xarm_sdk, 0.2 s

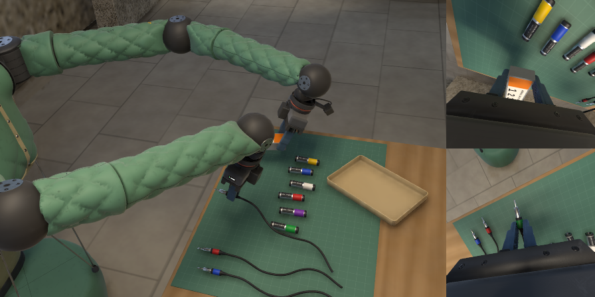R 847 -106 93, -27 6 -96, 32 95 -3, 11. L 942 135 82, -39 -4 -92, 12 -99 0, 47. Camera 1029 -952 920, -18 76 -62, 98 18 -6
right.set_servo_cartesian([847.3, -105.7, 93.4, -178.3, -16.3, 161.1])
right.set_gripper_position(88)
left.set_servo_cartesian([942.3, 135.4, 81.6, -179.8, 22.8, 6.9])
left.set_gripper_position(364)

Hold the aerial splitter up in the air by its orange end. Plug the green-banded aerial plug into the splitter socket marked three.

right.set_servo_cartesian([847.5, -105.2, 115.7, -177.6, -16.7, 151.9])
right.set_gripper_position(0)
left.set_servo_cartesian([941.4, 134.2, 99.0, -180.3, 23.0, 15.7])
left.set_gripper_position(289)
